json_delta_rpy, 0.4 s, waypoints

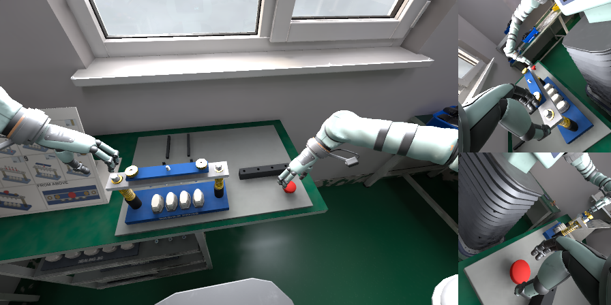R 414 -269 73, -1 0 -100, -23 97 0, 57, tips 12 4 105, 20 73 105, 5 73 105. L 424 228 223, 0 0 -100, -8 100 0, 39, tips 13 -14 104, 20 -65 105, 5 -65 106. Base. Head -9 41. Camera 149 -14 551, 64 -12 -76, -16 -99 2

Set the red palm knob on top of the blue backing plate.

{"right": {"position": {"x": -0.2, "y": 1.3, "z": -26.1}, "rotation": {"roll": -0.1, "pitch": -0.4, "yaw": 0.0}, "grip": 0.56, "thumb": {"thumb_x": 0.0, "thumb_y": 3.6, "thumb_z": 0.0}, "index": {"index_x": 0.0, "index_y": -7.7, "index_z": 0.0}, "middle": {"middle_x": 0.0, "middle_y": -7.8, "middle_z": 0.0}}, "left": {"position": {"x": 0.0, "y": 0.0, "z": -0.1}, "thumb": {"thumb_x": -0.1, "thumb_y": 0.8, "thumb_z": 0.0}}, "base": {"forward": 0.1, "left": 0.0, "turn_left": 0.0}}
